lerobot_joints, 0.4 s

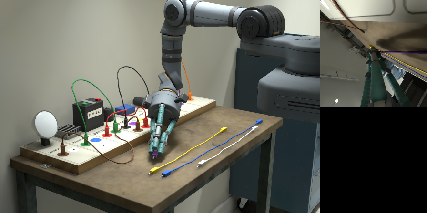R joints 12 3 80 99 36 74 -109, 454 128 38, -26 84 -47, 13 -45 -88, 14. Torso joints 877. Base. Camera -179 1340 585, 44 -85 -29, -89 -46 1
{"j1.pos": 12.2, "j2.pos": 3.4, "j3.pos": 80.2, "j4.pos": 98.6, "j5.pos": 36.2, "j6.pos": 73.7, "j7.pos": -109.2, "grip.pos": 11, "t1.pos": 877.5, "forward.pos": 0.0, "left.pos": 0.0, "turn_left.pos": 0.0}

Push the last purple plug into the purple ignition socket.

{"j1.pos": 11.7, "j2.pos": -0.5, "j3.pos": 57.4, "j4.pos": 104.2, "j5.pos": 20.0, "j6.pos": 70.9, "j7.pos": -81.5, "grip.pos": 0, "t1.pos": 877.5, "forward.pos": 0.0, "left.pos": -0.1, "turn_left.pos": 0.0}
